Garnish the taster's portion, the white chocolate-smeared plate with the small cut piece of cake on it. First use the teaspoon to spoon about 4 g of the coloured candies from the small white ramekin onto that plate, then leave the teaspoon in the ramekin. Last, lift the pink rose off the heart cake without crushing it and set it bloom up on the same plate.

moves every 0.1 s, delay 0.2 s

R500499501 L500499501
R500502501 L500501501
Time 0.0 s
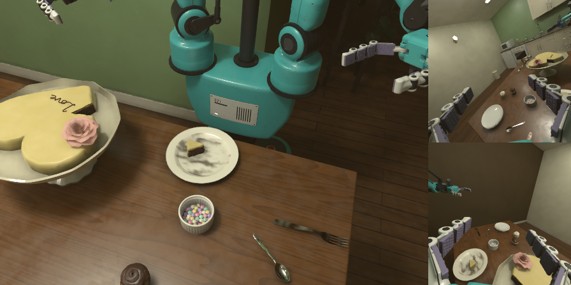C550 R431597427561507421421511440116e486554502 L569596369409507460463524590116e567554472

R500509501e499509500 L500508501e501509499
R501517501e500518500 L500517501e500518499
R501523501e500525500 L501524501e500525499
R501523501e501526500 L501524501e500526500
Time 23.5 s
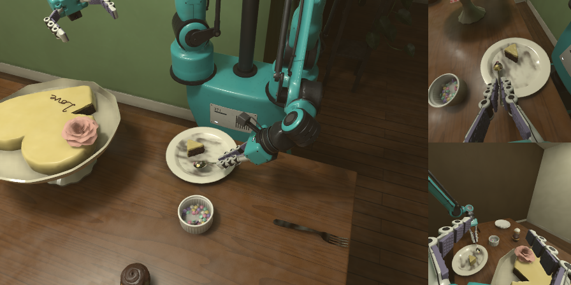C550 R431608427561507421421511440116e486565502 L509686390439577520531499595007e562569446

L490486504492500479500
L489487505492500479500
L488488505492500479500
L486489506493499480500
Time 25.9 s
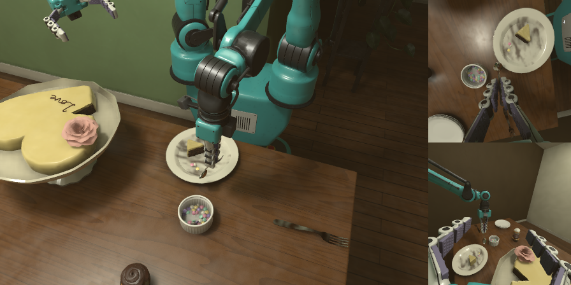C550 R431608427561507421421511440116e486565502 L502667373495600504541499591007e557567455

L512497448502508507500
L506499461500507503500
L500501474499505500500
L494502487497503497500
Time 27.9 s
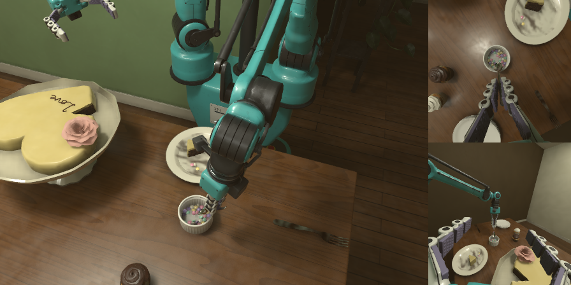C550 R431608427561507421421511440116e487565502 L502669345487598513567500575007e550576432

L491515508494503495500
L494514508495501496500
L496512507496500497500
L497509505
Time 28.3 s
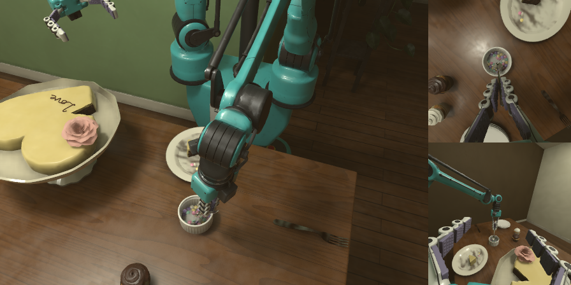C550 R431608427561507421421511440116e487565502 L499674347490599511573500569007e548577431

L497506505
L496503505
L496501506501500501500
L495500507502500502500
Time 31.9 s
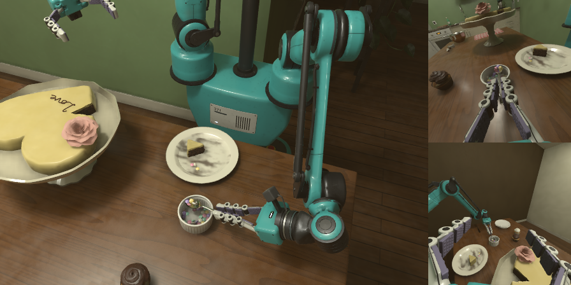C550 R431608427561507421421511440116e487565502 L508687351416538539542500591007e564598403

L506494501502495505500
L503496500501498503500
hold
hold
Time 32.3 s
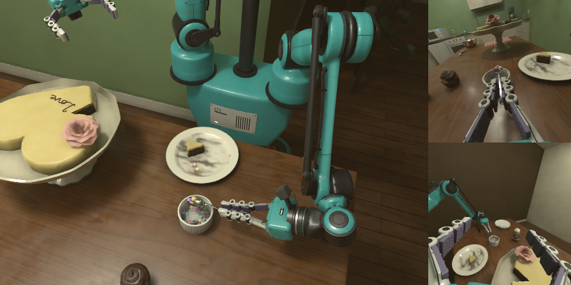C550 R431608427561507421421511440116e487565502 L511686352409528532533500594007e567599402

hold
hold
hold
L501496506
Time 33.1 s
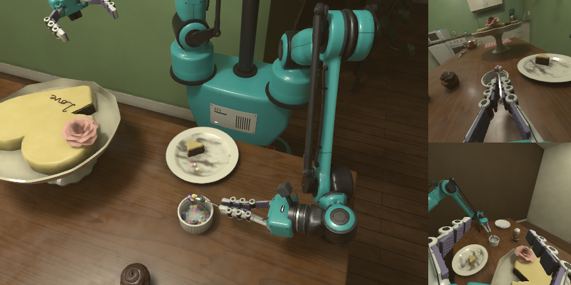C550 R431608427561507421421511440116e487565502 L511685353409527532533500594007e568598403

L504492541
L504493547501499502500
L504494550
L504496549500500500500
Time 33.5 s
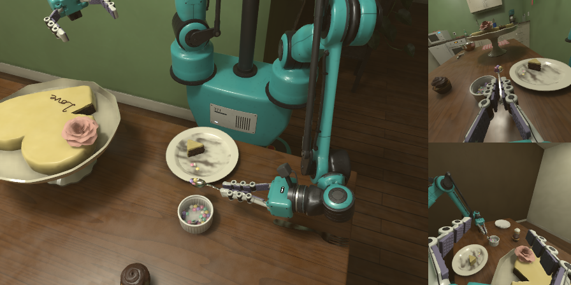C550 R431608427561507421421511440116e487565502 L512682366409527531532500595007e568592408

L504498545499500498500
L503501538498500495500
L501503529497500491500
L499506519496500486500
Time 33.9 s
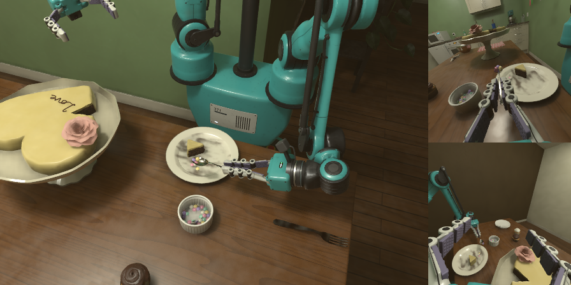C550 R431608427561507421421511440116e486565502 L513681382408527529531500595007e569587414

L497507512495500482500
L496506507494500480500
L495504504493500479500
L494500503492500479500
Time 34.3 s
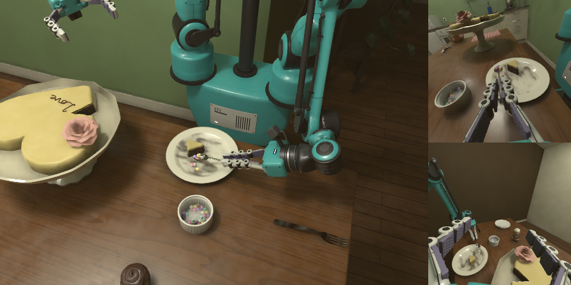C550 R431608427561507421421511440116e486565502 L512684388413541528530500595007e567580423

L492496504492500478500
L491491504492500478500
L490489505492500478500
L489487505492500479500
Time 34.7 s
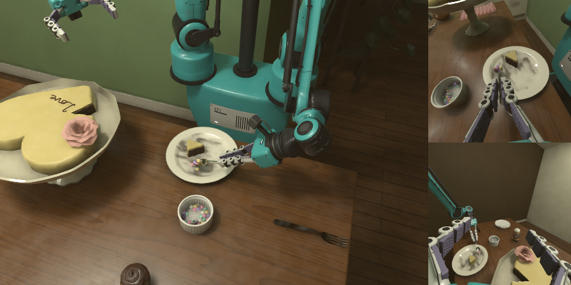C550 R431608427561507421421511440116e486565502 L510685389427564524531499595007e563572438

L488487505492500479500
L487488505492499479500
L486489506493499479500
L485489506493500479500
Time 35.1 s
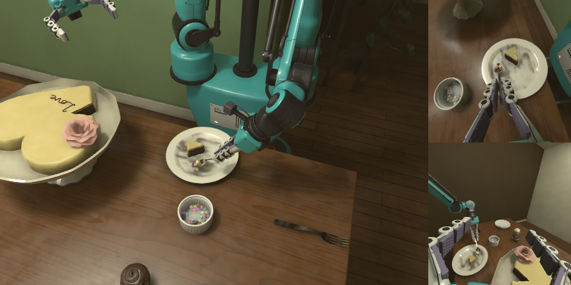C550 R431608427561507421421511440116e486565502 L505681391449585517531499595007e562567455

L484489506493500480500
L484489506492500480500
L484489506492500480500
L485490506493500481500
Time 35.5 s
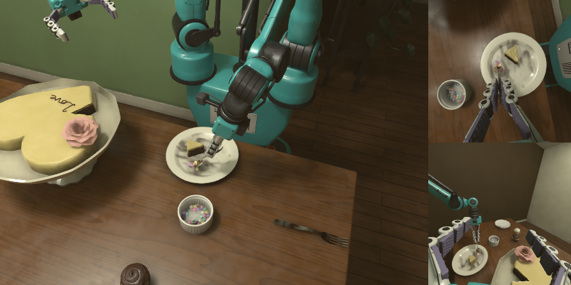C550 R431608427561507421421511440116e486565502 L500677393473596510531499595007e562565464

L487491506494500483500
L490492504495500487500
L494492503497500492500
L499492501499500499500
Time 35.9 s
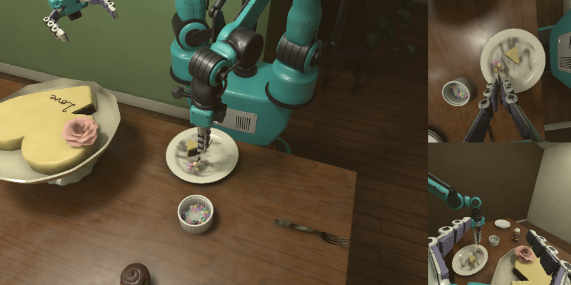C550 R431608427561507421421511440116e486565502 L495675394496600502531500595007e560566464

L505490499501500504500
L511487494503500510500
L515486487505500513500
L518486477505499515500
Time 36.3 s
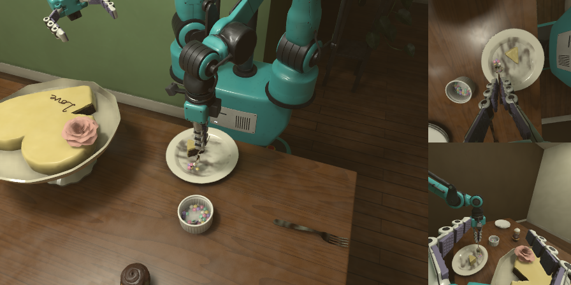C550 R431608427561507421421511440116e486565502 L494672394498600501531500595007e560566464

L520487467505499515500
L522489456504499515500
L523491447504499514500
L523493442504499513500
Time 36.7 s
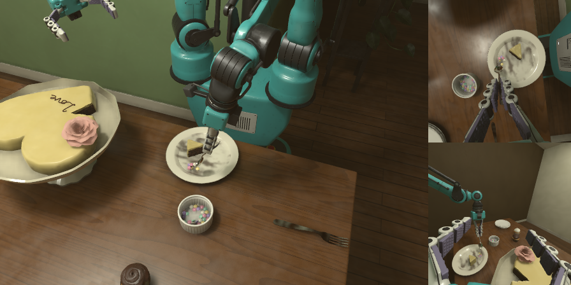C550 R431608427561507421421511440116e486565502 L500668386480598507530500595007e563565465

L523494440503499512500
L520495443502498510500
L517496448502498508500
L509499459501499504500
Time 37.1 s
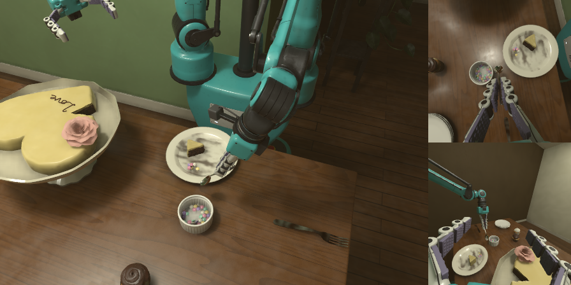C550 R431608427561507421421511440116e486565502 L508665366465593511529500596007e561567454

L501501470500499500500
L493502484498499496500
L489502494497499494500
L490502500497500494500
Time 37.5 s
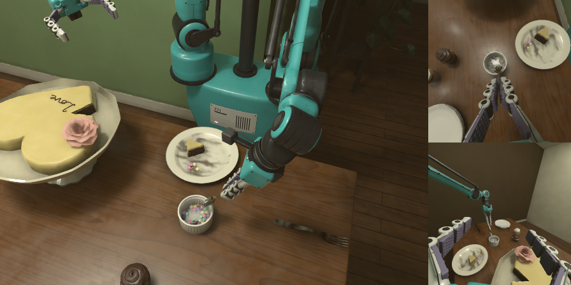C550 R431608427561507421421511440116e487565502 L511666352460591512527499596007e559571441

L493501501
L496500501499500498500
L499499501
hold
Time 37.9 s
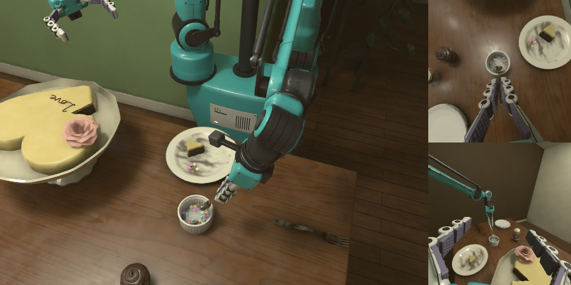C550 R431608427561507421421511440116e487565502 L507667351466594510527500596007e557571440

hold
L497502502499500498500
L493507503499500496500
L488513505498500494500
L486516505498500493500
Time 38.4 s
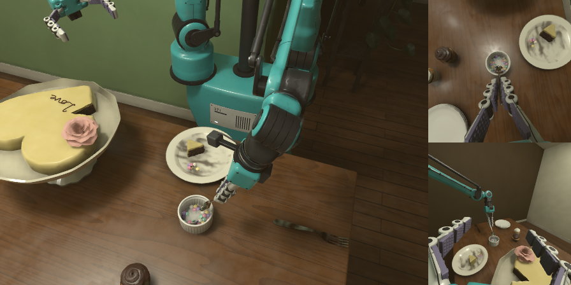C550 R431608427561507421421511440116e487565502 L507667351467594509527500596007e557571440

L485517506498500493500
L487516505498500494500
L491513504
L494510503499500498500
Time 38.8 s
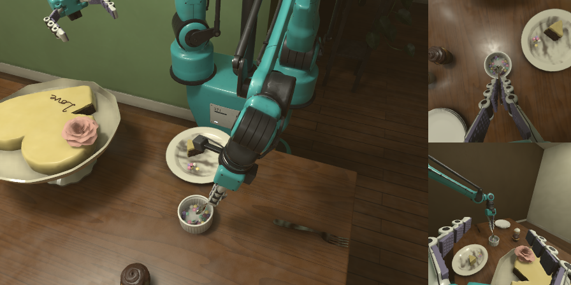C550 R431608427561507421421511440116e487565502 L502673353475596507527500596007e554572439

L496507502
L496505502500500500500
L494502503501500502500
L493501503501500503500
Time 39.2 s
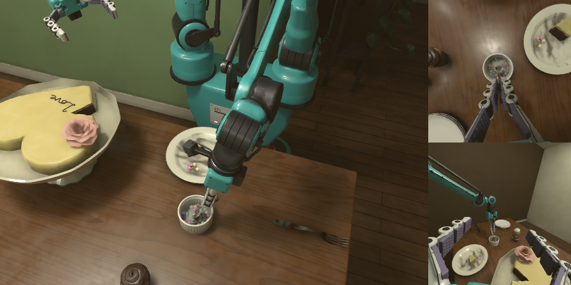C550 R431608427561507421421511440116e487565502 L499677354478597506527500596007e552573438

L492500503501500503500
L492501503501500504500
L493501503501500504500
L495500502501500505500
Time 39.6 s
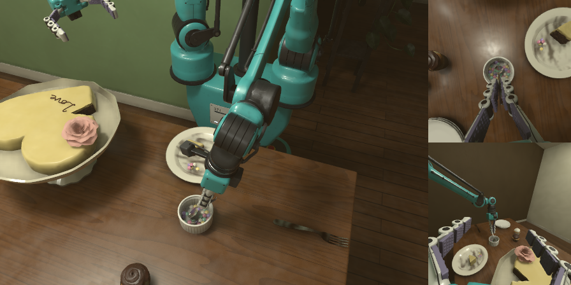C550 R431608427561507421421511440116e487565502 L496678354476597507527500596007e551574437

L499500501501500506500
L502499500502500507500
L505499499503500508500
L507499499503500510500
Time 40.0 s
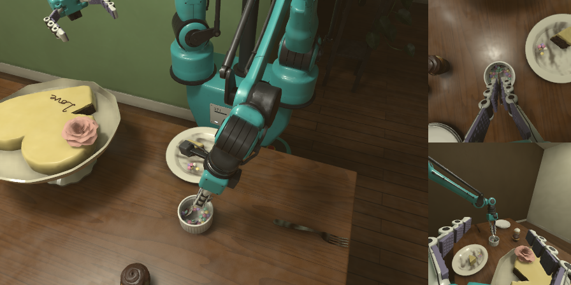C550 R431608427561507421421511440116e487565502 L494679355471595508527500596007e551574436

L508501499503500512500
L509502498503500513500
L509503498504500513500
L509504498504500513500
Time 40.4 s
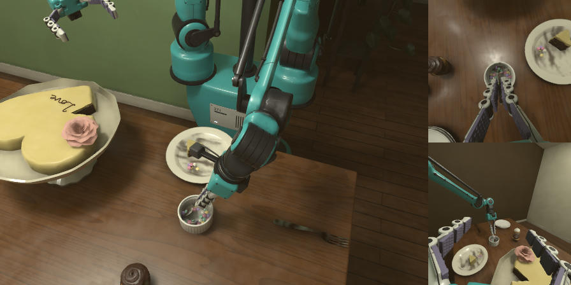C550 R431608427561507421421511440116e486565502 L496679354460591511527500596007e553574435

L508505498504500513500
L508505498504500513500
L508505499504500513500
L509504498504500513500
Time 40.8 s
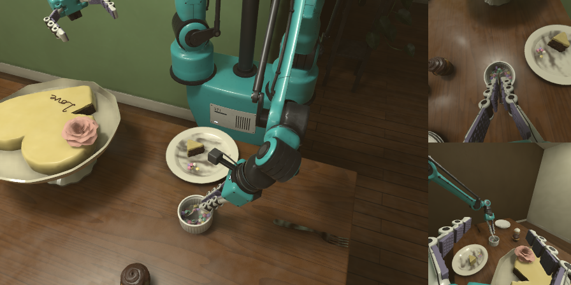C550 R431608427561507421421511440116e487565502 L499681353446583515527500596007e556576430

L509504499504500513500
L509504498504500514500
L508505499504500515500
L508505498505500516500
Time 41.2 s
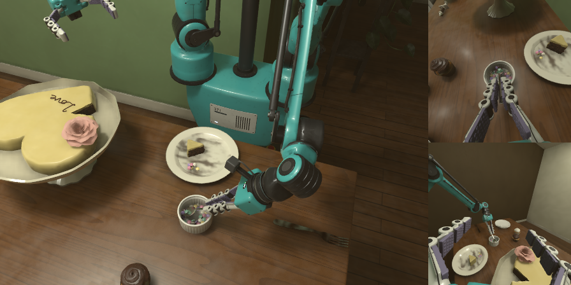C550 R431608427561507421421511440116e487565502 L502683353434573519527500596007e558580424

L507505498505501518500
L507504498506501519500
L506501499506500520500
L506497499506500520500
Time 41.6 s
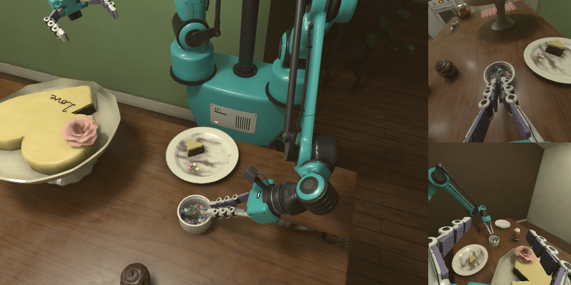C550 R431608427561507421421511440116e487565502 L504685352421558522527500596007e562585416

L506493500506500520500
L507491499506500519500
L509489499505500517500
L509489498504501514500
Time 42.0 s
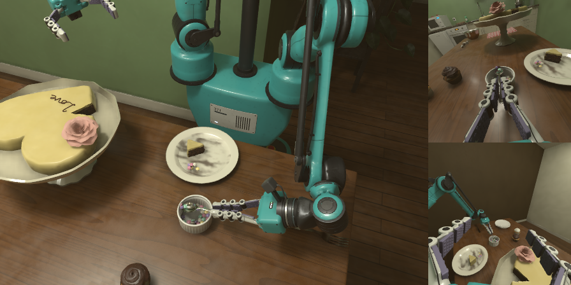C550 R431608427561507421421511440116e487565502 L506685352410536525527500596007e565594406

L508490499503501510500
L505493499
L503496500501500503500
hold
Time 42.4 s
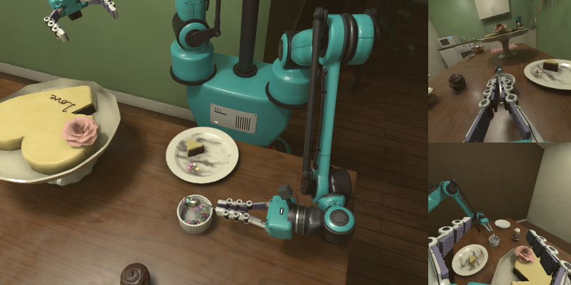C550 R431608427561507421421511440116e487565502 L509682351405518527527500596007e568600401

hold
hold
L500498501
hold
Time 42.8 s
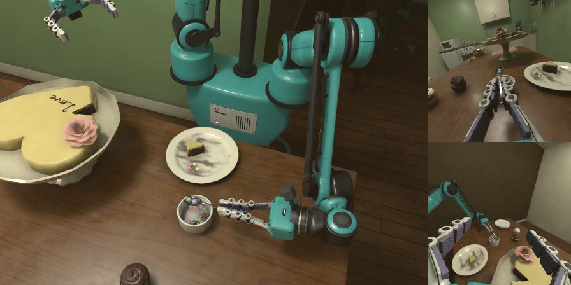C550 R431608427561507421421511440116e487565502 L509682351405515527527500596007e569601401

hold
L500498501
L500496505
L501494511
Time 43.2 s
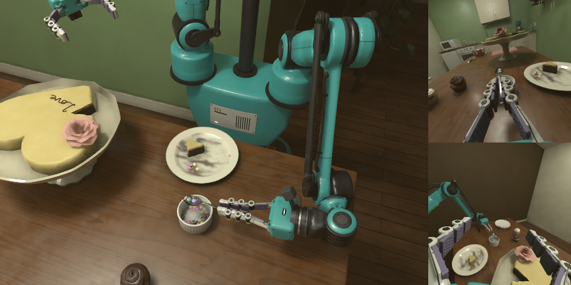C550 R431608427561507421421511440116e487565502 L509682351405515527527500596007e569601401

L501492520
L501491527
L502490535500501500500
L502490542
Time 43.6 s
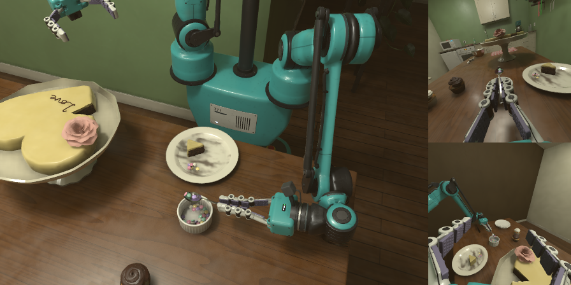C550 R431608427561507421421511440116e487565502 L509680354405515527527500596007e569599402

L502491548500502501500
L502491551
L502493551499502500500
L502495548499502498500
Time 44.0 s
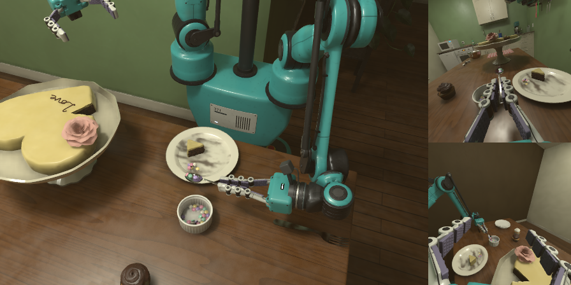C550 R431608427561507421421511440116e487565502 L510678365405515527528499596007e569592408

L501499541498502495500
L500503533497502491500
L498507523496502487500
L497511515495501483500
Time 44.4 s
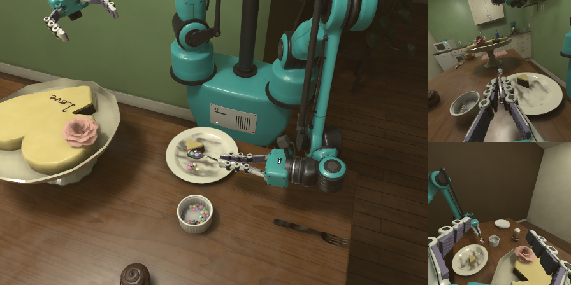C550 R431608427561507421421511440116e486565502 L510676383406518529529500596007e569586414

L495513509494501481500
L494513505493500479500
L494509504493500478500
L493504504492500478500
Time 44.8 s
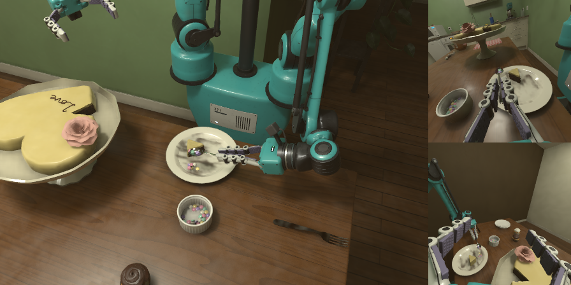C550 R431608427561507421421511440116e486565502 L509680390411536529531500595007e566580423

L491498504492500478500
L490493505492500478500
L488490505492500478500
L487489506492499479500
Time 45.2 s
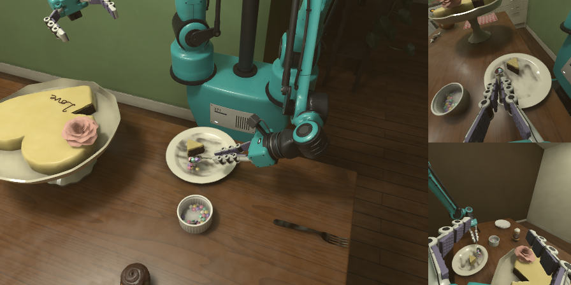C550 R431608427561507421421511440116e486565502 L506683391424560525531499595007e563572438

L486489506492499479500
L485489506492499479500
L484489506492500479500
L484489506492500479500
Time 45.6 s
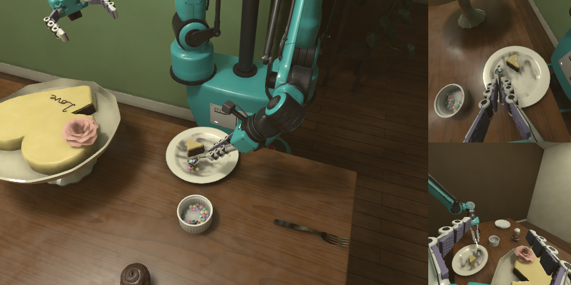C550 R431608427561507421421511440116e486565502 L501680392443580519531499595007e562567455

L483489506493500479500
L484489507493500480500
L485489506493500483500
L488490505494500486500
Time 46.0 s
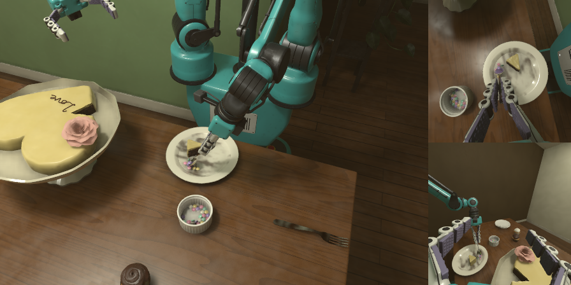C550 R431608427561507421421511440116e486565502 L496677394467594511531499595007e562565464

L493492503496500491500
L497492502
L503491500501499502500
L508489497502499507500
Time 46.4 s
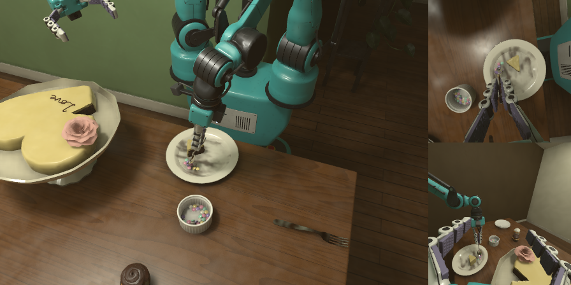C550 R431608427561507421421511440116e486565502 L491674396485599505531500595007e561565465

L514487491503498513500
L518486485504496516500
L520488477504492518500
L521492470503489518500
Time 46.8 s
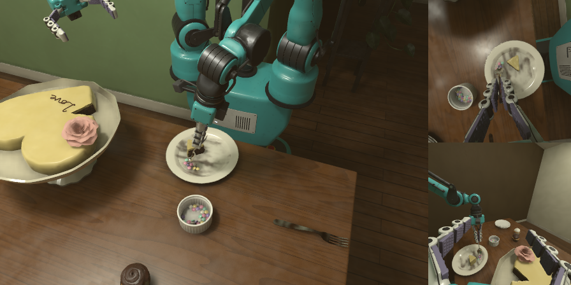C550 R431608427561507421421511440116e486565502 L493670394479598506530500595007e563565467

L522496463502487517500
L523498458501485516500
L523499456501484515500
L523500455501483515500
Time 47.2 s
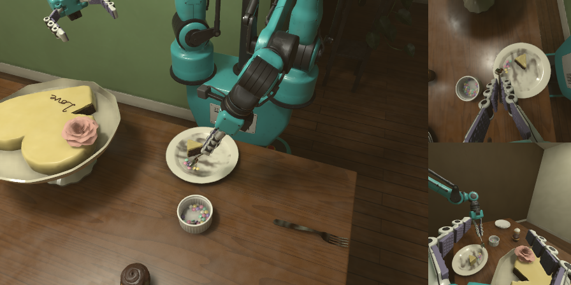C550 R431608427561507421421511440116e486565502 L499668385458590506519502598007e565565467

L520502458501484515500
L517505461501486515500
L511510468500488514500
L505515475500491513500
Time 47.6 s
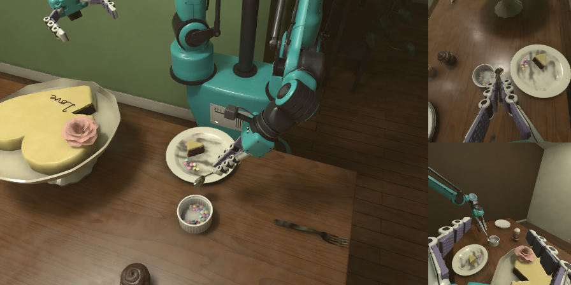C550 R431608427561507421421511440116e486565502 L507668370441581498499502600007e564566459

L498520484500494511500
L493523491499497510500
L492523496499499509500
L492521499499499508500
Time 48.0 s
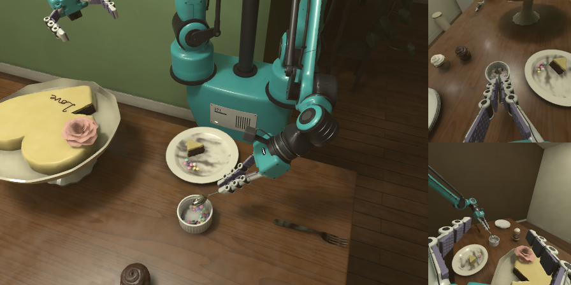C550 R431608427561507421421511440116e487565502 L509673360429570491487500599007e564569447

L495518500499500507500
L496515500499500506500
L498512500499500505500
L498510501
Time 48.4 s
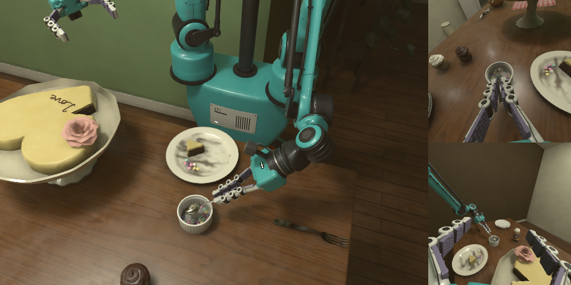C550 R431608427561507421421511440116e487565502 L506681358423562489486500599007e563573435

L499506501500500502500
L499503501
L500501500
hold
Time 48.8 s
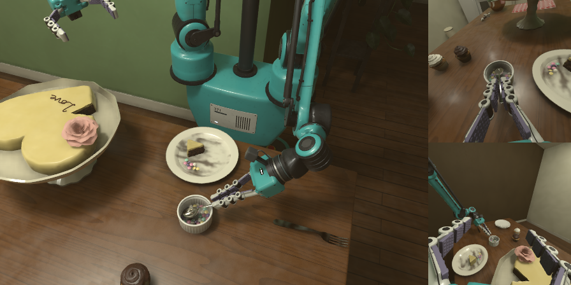C550 R431608427561507421421511440116e487565502 L505686358420558488485500599007e563576430

hold
hold
L501498501500500500527
hold
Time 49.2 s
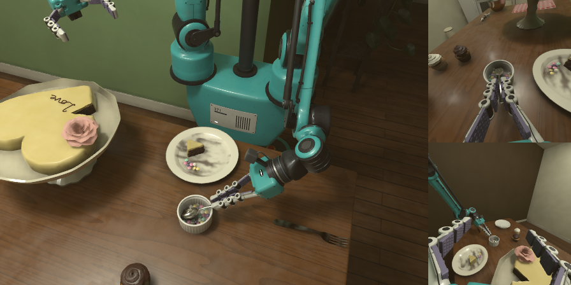C550 R431608427561507421421511440116e487565502 L505686358419558488486500599007e563576429

hold
hold
hold
hold
